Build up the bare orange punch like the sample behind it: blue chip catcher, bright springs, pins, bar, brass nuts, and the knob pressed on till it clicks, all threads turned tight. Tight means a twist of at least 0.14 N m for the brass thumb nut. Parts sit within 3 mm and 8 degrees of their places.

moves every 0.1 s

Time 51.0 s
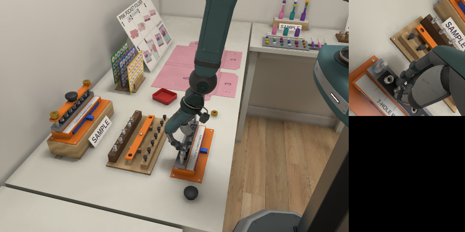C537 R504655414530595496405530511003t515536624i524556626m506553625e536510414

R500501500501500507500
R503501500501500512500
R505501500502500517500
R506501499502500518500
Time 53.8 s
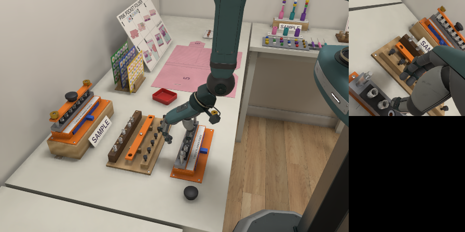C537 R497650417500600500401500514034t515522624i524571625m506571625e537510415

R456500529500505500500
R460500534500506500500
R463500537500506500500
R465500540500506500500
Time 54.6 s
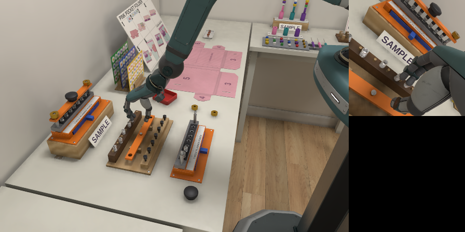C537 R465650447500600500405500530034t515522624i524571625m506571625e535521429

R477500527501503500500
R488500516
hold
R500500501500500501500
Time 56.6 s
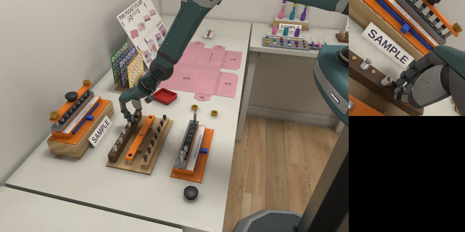C537 R459656453500600500406500533005t515535625i524555626m506554625e533530432

Ri499495498m500497498
R500498500m500496498
R500490499
R502482496
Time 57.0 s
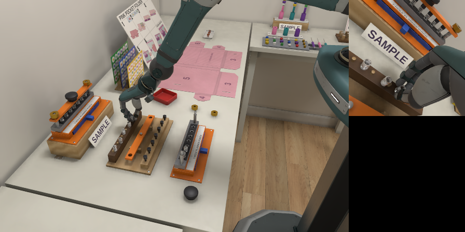C537 R459655453500600500406500533003t515536624i524555625m506554625e533529432

R515483486499498498500
R529489474499497496500
R537495466499496495500t501507498m500497499
R540498464498495494500t501508498
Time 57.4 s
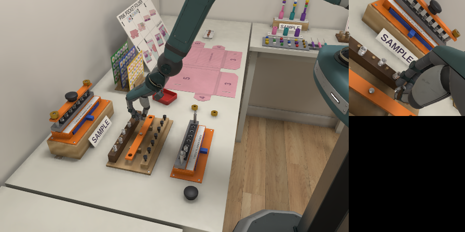C537 R469649444504600499404504529004t515536624i524555625m506554625e536518428

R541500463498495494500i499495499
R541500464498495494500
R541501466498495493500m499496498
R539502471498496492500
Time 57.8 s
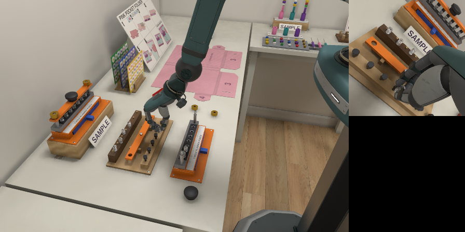C537 R487649429512599497403513522003t515536624i524555626m506554625e538511422

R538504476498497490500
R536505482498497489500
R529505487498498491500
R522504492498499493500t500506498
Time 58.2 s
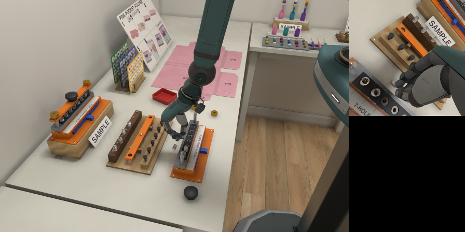C537 R502651422525597496405526517000t516541623i523552625m506551624e539508418

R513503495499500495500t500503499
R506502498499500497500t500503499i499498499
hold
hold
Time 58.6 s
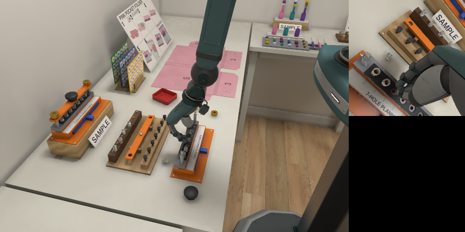C537 R506652420530595495406531517000t516542623i523551625m506551624e539508418

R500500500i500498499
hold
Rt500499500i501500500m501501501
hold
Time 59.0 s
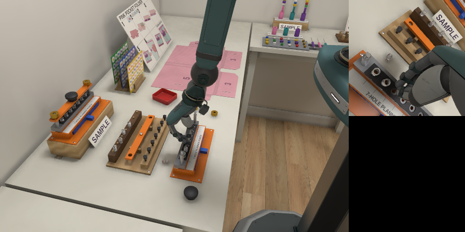C537 R506652420530595494406531517000t516541623i524552625m506551624e539508418

hold
R498491501499503500500t500502500i499499500m500499500
R495483501498507500500t500496501i500504501m500505501
R491482500494517499500t499482502i502516502m500519502
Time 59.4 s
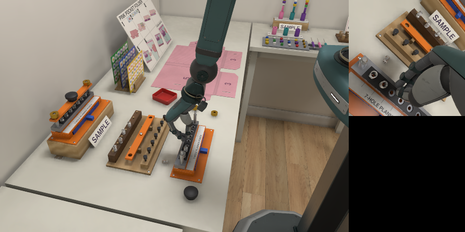C537 R505649420530595492407531521000t516540623i523552625m506552625e540505418

R487487497490528496500t500471501i501525501m500528501
R485494495488534495500t500473500i500526500
R486500493489536494500i499519499m500516499
R487504492490537494500
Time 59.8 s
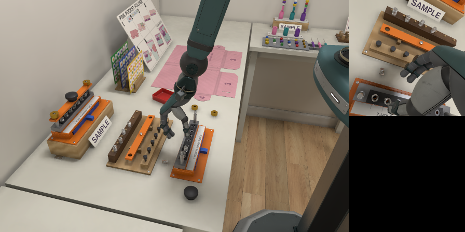C537 R499645417526590465427542554054t515512624i524580626m507580626e541504418

R487505492491537493500
R487505492492537493500
R487504491493538493500
R488507491494538492500
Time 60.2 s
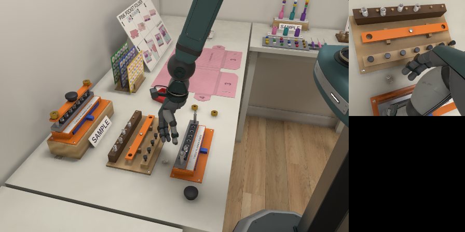C537 R493647413509582444469556577060t515509624i524584626m507584625e538508416

R489510491496536492500
R493514494498528494500
R496514497499519496500
R499510499499510497500
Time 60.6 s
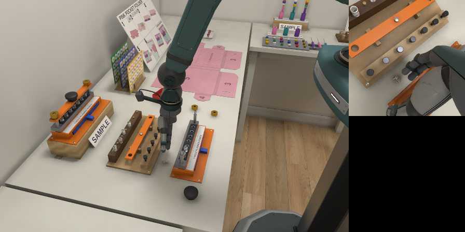C537 R489652410493580440507560580060t515509624i524584626m507584625e534514413

R500506499500505498500
hold
hold
hold
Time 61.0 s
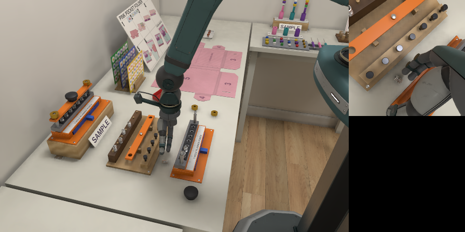C537 R489654410491580440512560579060t515509624i524584626m507584625e534516413

R501508500
R502515500
R502518499
R501515499
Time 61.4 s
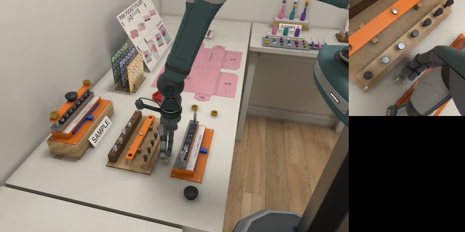C537 R490659409491580440512560579060t515509624i524584626m507584625e532520413

R500511497
R499506495
R499503492500502500500
R499501490500503500500
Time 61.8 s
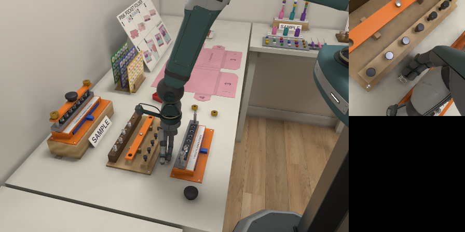C537 R489662407490580441513560579060t515509624i524584626m507584625e531522412

R498500489500504500500
R497500489500505500500
R497500489500505500500
R497499489500505500500
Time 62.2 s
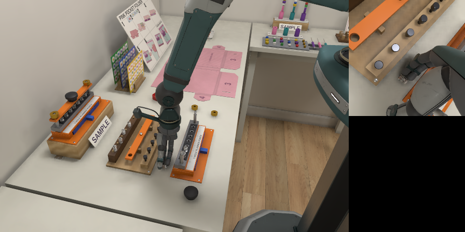C537 R488662402487580441518560578060t515509624i524584626m507584625e531523409

R497499488500505500500
R497500489500505501500
R497500489500505500500
R497500489500505500500
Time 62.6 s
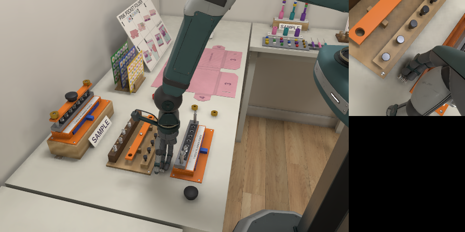C537 R486662397482580443524560576060t515509624i524584626m507584625e530523405

R496500489500506500500
R496500489500506500500
R496500489500506500500
R496500489500507500500
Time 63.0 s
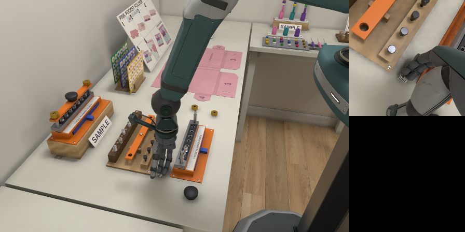C537 R485662393477580444531560574060t515509624i524584626m507584625e530523402

R495500489500508500500
R495500490500508500500
R494500490500509500500
R494500490500509500500
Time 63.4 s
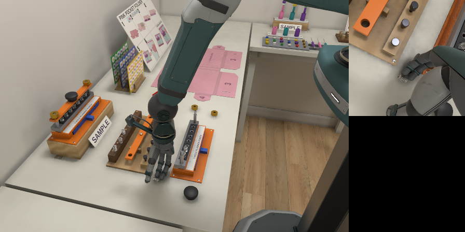C537 R482662389470580448540560569060t515509624i524584626m507584625e530524398

R494500490500510500500
R494500491500510500500
R493500491500510500500
R492499491500510500500
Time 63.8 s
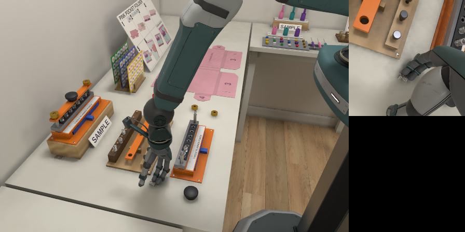C537 R479662385463580453550560563060t515509624i524584626m507584625e530526395

R492500491500511500500
R492500492500511500500
R492500492500511500500
R491500492500512500500
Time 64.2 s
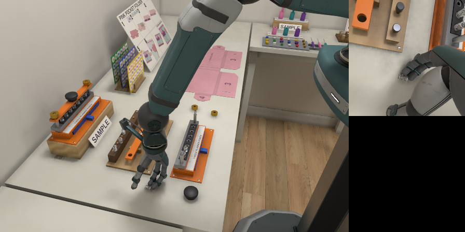C537 R475662381456580460559560554060t515509624i524584626m507584625e530527392

R491500493500512500500
R491500493500511500500
R492500494500509500500
R492500495500508500500
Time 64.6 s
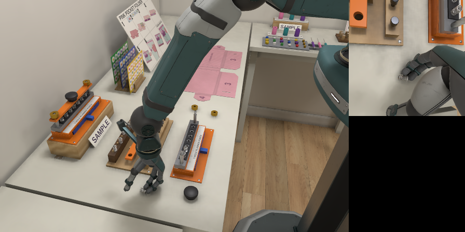C537 R471662379450580467567560544060t515509624i524584626m507584625e530530390

R493499496500506500500
R494500497500505501500
R494500497500505501500
R495500497500505500500
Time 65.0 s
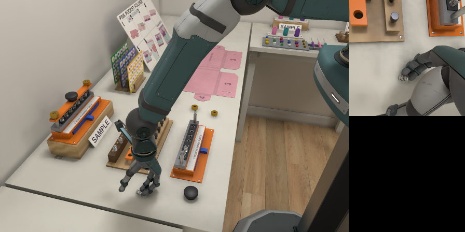C537 R468662378447580471570560539060t515509624i524584626m507584625e530532389

R494500497500505500500
R494500498500505500500
hold
R499499499
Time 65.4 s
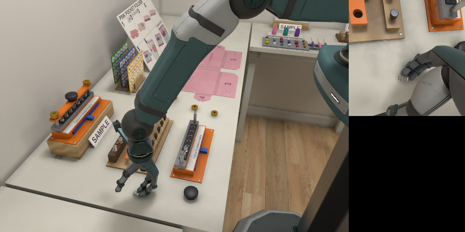C537 R467662377446580474572560535060t515509624i524584626m507584625e529533388

hold
hold
hold
hold
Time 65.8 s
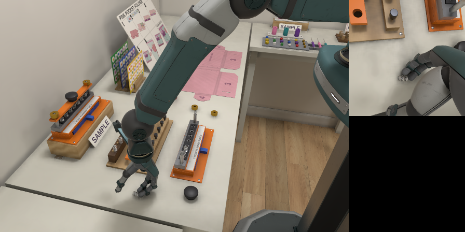C537 R467662377446580474572560535060t515509624i524584626m507584625e529533388

R503491502500501500500
R505481503
R504473502
R501473501
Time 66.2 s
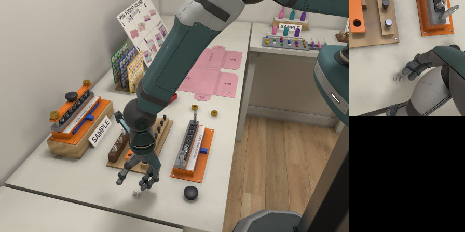C537 R468654378445580474572560534060t515509624i524585626m507584625e531526389

R499482500
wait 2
R500500500
hold
Rt500498501i499503501m499495498
